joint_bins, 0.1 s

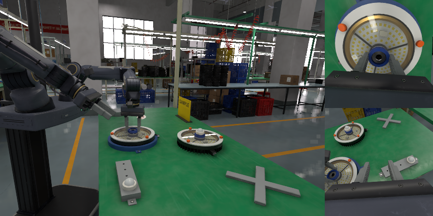R joints 65 34 55 126 25 -23 105, 518 -288 203, 80 12 -59, 14 -99 0, 45. L joints 5 88 63 71 93 -83 -19, 526 -52 65, 0 0 -100, -100 -9 0, 50. Torso joints 574. Base. Camera 818 -913 385, -16 96 -22, 99 17 3

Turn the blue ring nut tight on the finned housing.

128 128 128 128 128 128 128 105 128 129 129 128 127 127 87 101 128 128 128 128
